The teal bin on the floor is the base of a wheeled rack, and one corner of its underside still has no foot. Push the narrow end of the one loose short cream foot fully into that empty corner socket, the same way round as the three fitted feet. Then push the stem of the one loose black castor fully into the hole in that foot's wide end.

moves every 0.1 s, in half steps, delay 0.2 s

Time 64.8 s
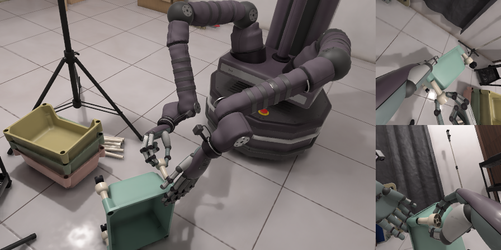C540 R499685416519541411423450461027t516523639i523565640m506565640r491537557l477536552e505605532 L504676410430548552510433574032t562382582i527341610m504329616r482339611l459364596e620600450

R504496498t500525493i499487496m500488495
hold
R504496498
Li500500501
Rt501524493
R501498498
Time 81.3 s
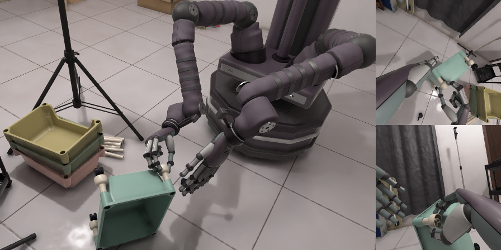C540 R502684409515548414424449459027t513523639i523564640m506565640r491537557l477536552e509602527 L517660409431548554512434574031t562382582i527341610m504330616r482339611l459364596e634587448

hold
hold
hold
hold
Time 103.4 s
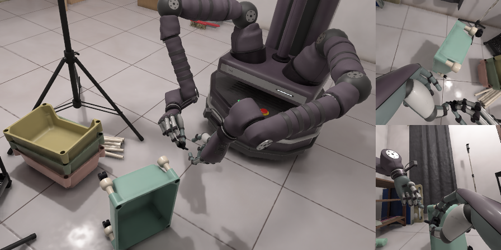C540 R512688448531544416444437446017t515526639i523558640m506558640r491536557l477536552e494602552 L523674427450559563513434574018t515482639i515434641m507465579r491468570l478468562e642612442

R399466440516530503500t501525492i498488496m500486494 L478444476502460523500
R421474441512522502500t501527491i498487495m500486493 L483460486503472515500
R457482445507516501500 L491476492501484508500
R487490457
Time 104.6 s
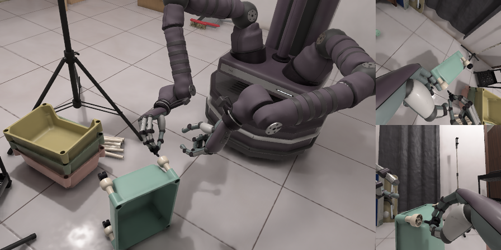C540 R493682433511554417433442453016t515527639i524557640m506558640r491536557l477536552e499595545 L516661421424548544502434575018t515482639i515434641m507465579r491468570l478468562e646605442

Lt555457485i505436491m497466557r498491542l499503517
Lt555434465i508423476m497400557r494440567l491475550
Lt524424450i511437469m499373520r491384541l479420548
Lt489437455m500404484r490382497l481399516
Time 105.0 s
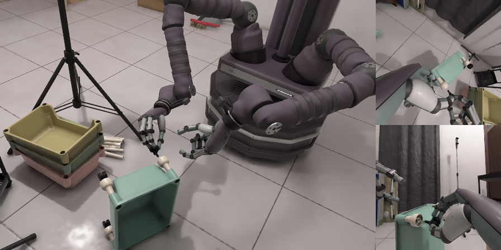C540 R493682433511554417433442453016t516527639i524557640m506558640r491536557l477536552e499595545 L516661421424548544502434575020t560456634i517388639m505453622r491468598l478471573e646605442

Lt481462472r497427472l489425488
Lt489487490i502497496m500487488r500476481l500471484
Lt496497499m500492492l502490491
R500498500500498500500t501519494i497490496m500489494r500501500 L494506498r501498497l501494493
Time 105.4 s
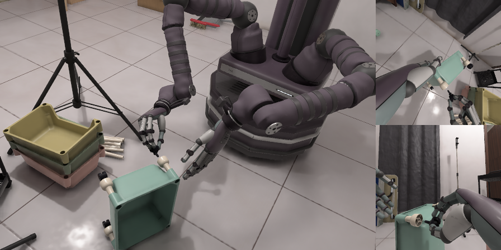C540 R493682433511554417433442453016t516527639i524557640m506558640r491536557l477536552e499595545 L516661421424548544502434575028t564382582i526342611m504337624r480340613l457371604e646605442

R501496498500494500500t501517495i498491497m500489495 L484522494t498500502r500497496l500495495
R500496497500492500500 L469542490t499500501
R500494497498488499500t501518495 L456558484
R501494496498490499500 L452562485
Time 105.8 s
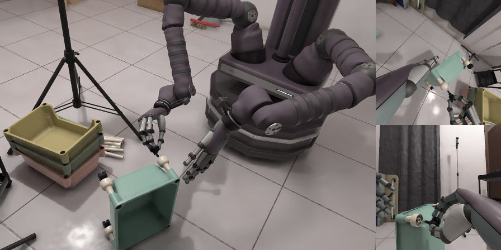C540 R493682433512554417434442452016t516526639i524557640m506557640r491537557l477536552e499595545 L515663420424548544502434575031t562382583i527341610m504330617r482341615l459364596e644607442

R504496495 L455558488
R506496492 L461544496
R508498491 L469530503
R508498491 L475518508
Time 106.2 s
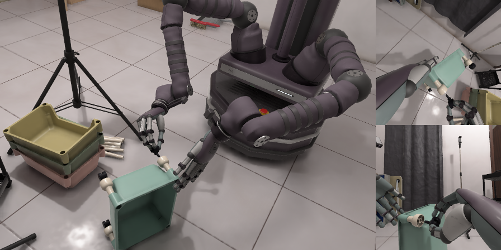C540 R493682432516554417436442449016t516526639i524557640m506557640r491537557l477536552e498595546 L508672418424548545502433575031t561382583i527341610m504330617r482342615l459364596e636615443

R506498492 L482510509
L487506510r499497496
R503498497
Lr499496495
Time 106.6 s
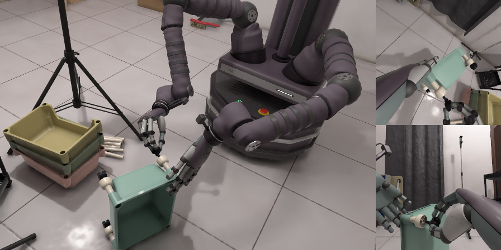C540 R494682431517554417436442449016t516526639i524557640m506557640r491537557l477536552e499595545 L504675419424548544502434575031t561382583i527341610m504330617r482342615l459364596e632617444

Lr499496494
Lr499496494
Lr499496494
Lr500496493
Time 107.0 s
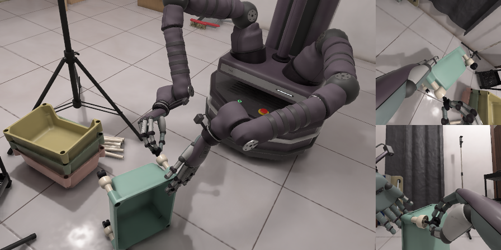C540 R494682430517554417436442449016t516526639i524557640m506557640r491537557l477536552e499596545 L503676419424548544502434575031t561382583i527341610m504330617r482340614l459364596e632617444

Lr500496492
R500500500 L502498501r500496493
Lr500498497
R501500498 Lr500501503
hold
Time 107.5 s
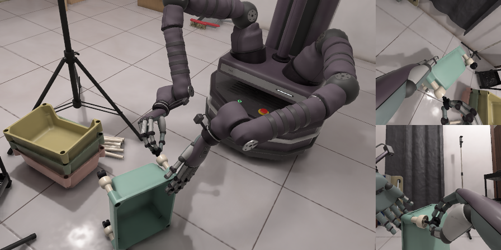C540 R494682430517554417436442449016t516526639i524557640m506557640r491537557l477536552e499596545 L503676420424548544502434575031t561382583i527341610m504330617r482336607l459364596e632617444

R503498497
Lr500503503
Lr500501500
hold
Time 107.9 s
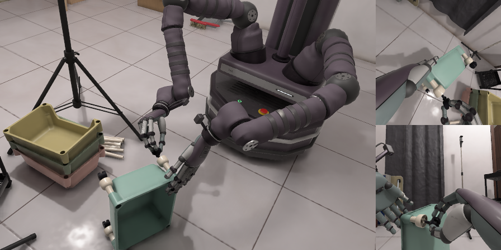C540 R494682430517554417436442449016t516526639i524557640m506557640r491537557l477536552e499596544 L504676419424548544502434575031t561382583i527341610m504330617r482338611l459364596e632617444

Lr500499499
hold
hold
R501496498
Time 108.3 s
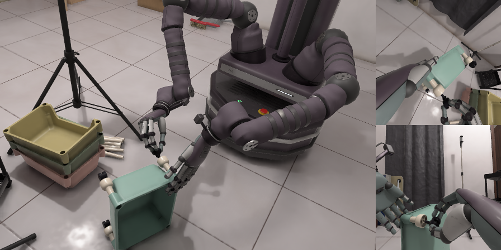C540 R494682430517554417436442449016t516526639i524557640m506557640r491537557l477536552e499596544 L503676419424548544502434575031t561382583i527341610m504330617r482338611l459364596e632617444

R503496497
R504496495
R504496495
R504498495
R504498495 L499498502
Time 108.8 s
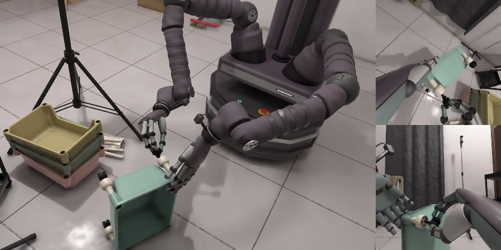C540 R495682429517554417436442449016t516526639i524557640m506557640r491537557l477536552e499596544 L504676419424548544502434575031t561382583i527341610m504330617r482338611l459364596e632617444

R504498495 L499498504
R507498495 L498498506r500499499
R508498494 L496498507
R509498492t500520494i497490496m500489495 L494496510502500501500i500501501r500500499
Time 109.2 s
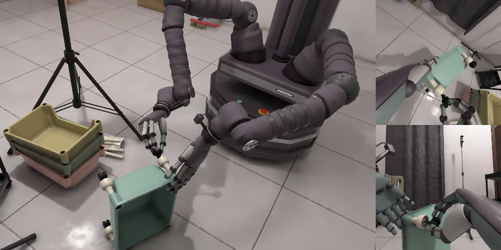C540 R495682429517554417436442449016t516526639i524557640m506557640r491537557l477536552e499596543 L503676420424548544502434575031t561382583i527341609m504330617r482337610l459364596e632617444

R511498491t500522493i497488495m500488494 L492496512i499501502r499500500
R511498491t501525492i497487495m500487494 L491496513503502503500r499501501
R511498491t502526491m500486493 Lr500503503
Ri498487495m500486494 Lr500505505
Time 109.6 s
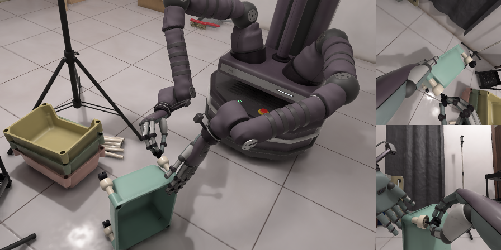C540 R496682428516554417436442450016t514526639i523557640m506557640r491537557l477536552e500596543 L503676420424548544502434575033t561382583i527338607m504329616r481335607l459364596e632616444

Li500504505m501500501
Li500505506r500504504
Li500505506
Li500505506m501501501r500504504
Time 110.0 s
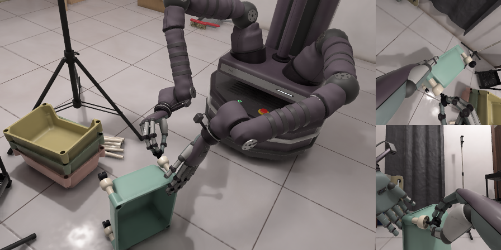C540 R496681428516554417436442450016t514526639i523556640m507557640r491537557l477536552e500596543 L503676420424548544502434575034t561382583i527339607m504327614r482338610l459364596e632617444

Li500505506r500504505
Lm500501501
Rt504527491 Li499506506m500502503
R511496491505500504500 Lm500503503r500503504
R515494489510502506500 L491496516i499505506m500504504
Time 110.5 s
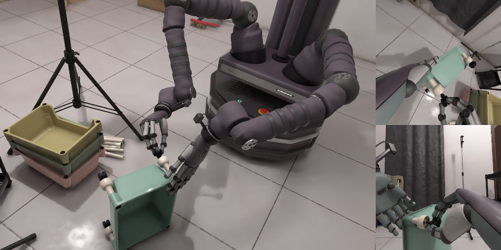C540 R496681428516554417436442450016t514526639i523556640m507557640r491537557l477536552e500596543 L503676420424548544502434575033t561382583i527340609m504327614r482339611l459364596e632617444

R517492486510502506500 Li500504505
R517494486509502505500 L490496518r499504504
R514498486
R514498486503500503500 L489498517m499500500r499504504
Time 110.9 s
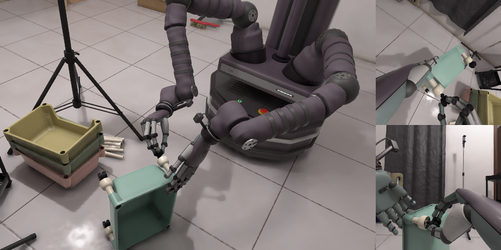C540 R497681427513558420437443448016t515526639i523556640m507557640r491537557l477536552e502593541 L503676420424548544502434575031t561382583i527340609m504331618r482338610l459364596e632616444

Lm500500499
Lm500499499
L493498515r500504505
hold
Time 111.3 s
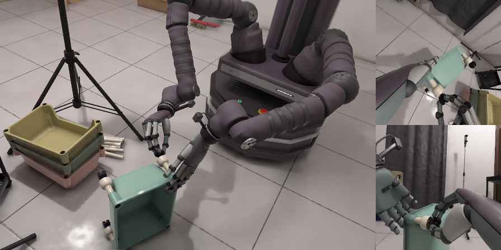C540 R497681426512560421437443448016t515526639i523556640m507557640r491537557l477536552e503592540 L502676420424548544501434575031t561382583i527341610m504331617r482339611l459364596e631616444

Lr500503504
R508498494
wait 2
R511498491t504531489i497485494m499485493 L491498513
R513498488502498501500t505533488m499484492 L490498515i499504504
R516498485i497485493 L489498519506504502500r499504505
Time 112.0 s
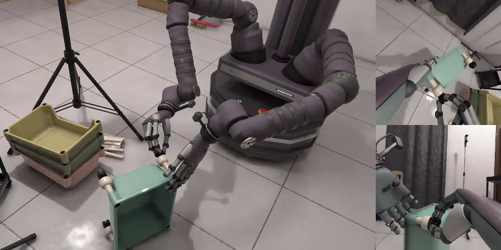C540 R498681426512560421437443448016t515526639i523556640m507557640r491537557l477536552e503592540 L502675421424548544501434575031t561382583i527341610m504330617r482338611l459364596e631616444

R518498481 L488498521
R521498478502498501500m499484493 L486498522r500504505
R524498475502498501500i498485494 L484498525506504505500r500506507
R526498475503498503500 L481498529i500505506r500507508
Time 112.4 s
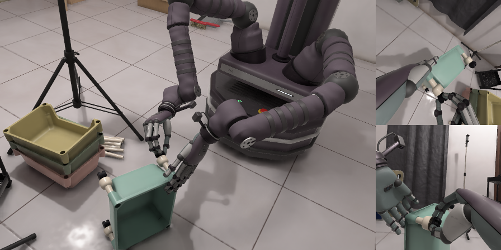C540 R498681425511561421437443447016t514526639i522556639m506557639r491537557l477536552e504591538 L502675421424549544501434575032t561382583i527340609m504329616r481336608l459364596e631616444

R526498475t504533488 L481496531m500501501r500508508
L480496533r500508509
Li500508509m500502503r500508508
Lr500509509
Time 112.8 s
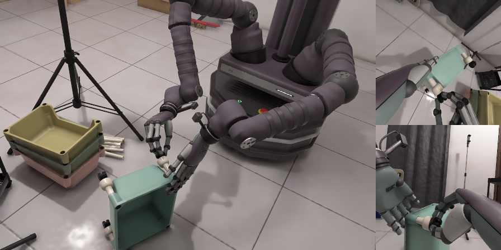C540 R499681424509562422438443447015t513526639i522555639m506557639r491537557l477536552e505590537 L502676420424548543501434575034t561382583i527338606m504328614r481336608l459364596e631616444

Li500509511m500503504r500509510
Li500509510m500505506r500508509
Li500510511m500506507r500508509
Li499511513
Li499511512m500505507r500509510
Lm500505506
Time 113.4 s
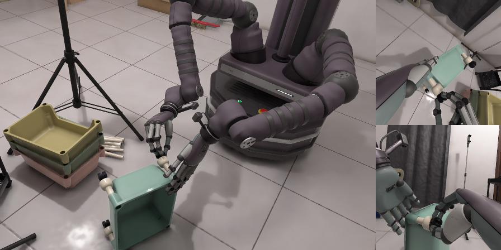C540 R499681424509562422438443447015t512526639i522555639m506557639r491537557l477536552e505590537 L502676420424548543501434575033t561382583i527338607m504328614r482337608l459364596e631616444

Lm500506507r500509510
Li499510511r500509510
R518500481 L480496533
R516500485 L485496527
R512500489 L490496521506506502500i499511512
R507500495 L496496515506504502500
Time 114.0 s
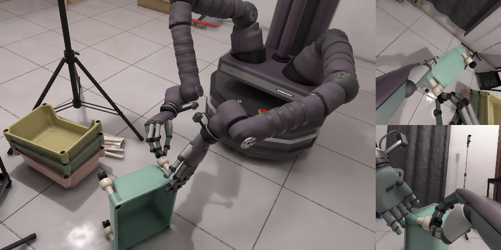C540 R499681424509562422438443447015t512526639i522555639m506556639r491537557l477536552e505590537 L503676420424549543501435576032t561382583i527340609m504330617r482339611l459364596e631616444

R503500497 L499496507503504503500
R500500500 L503498503503502503500i499509509
R500500500 L504498498i499509509m500502501r500506506
L507498495i499509508m500497496
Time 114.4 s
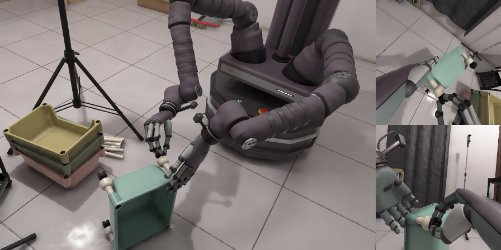C540 R499681425510562422438443446015t514526639i523555639m506557639r491537557l477536552e504590538 L503676419424549543501435576028t561382583i527344614m504333621r482342615l459364596e632616444

L508498494i500504504m500496495
L507498495i500502501r500503503
Li500499499m500498498r500501502
Li500498498r500500501
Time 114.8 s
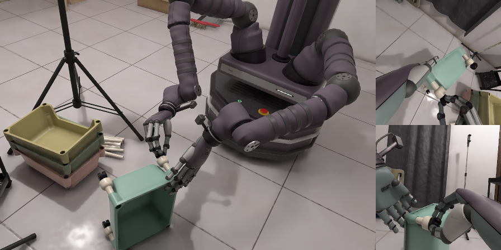C540 R498681425511562422438443446015t514526639i523556640m506557640r491537557l477536552e504591538 L504676418424548544502434575027t561382583i527348618m504330617r482346618l459364596e633617444

Li500497497r501500500
Li500495495r500499498
Li500495494r500498497
Li500496495r500499498
